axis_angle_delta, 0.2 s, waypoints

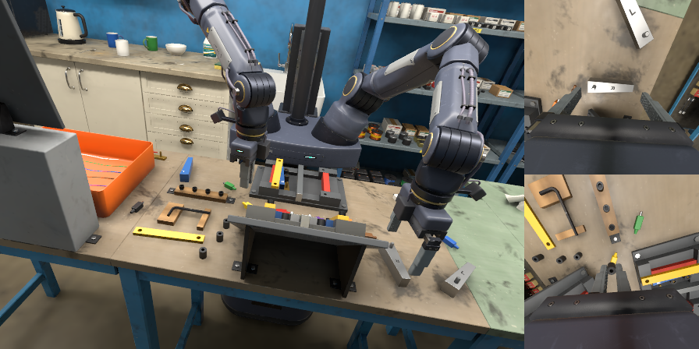R 478 -109 87, 0 0 -100, -98 21 0, 15. L 601 245 69, 0 0 -100, 99 12 0, 110. Base. Camera 1085 -26 487, -85 -6 -52, -14 99 10

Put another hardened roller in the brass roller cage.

right position: -4.3 4.6 0.0; rotation: 0.03 0.01 1.00 8.0; gripper: 0.0
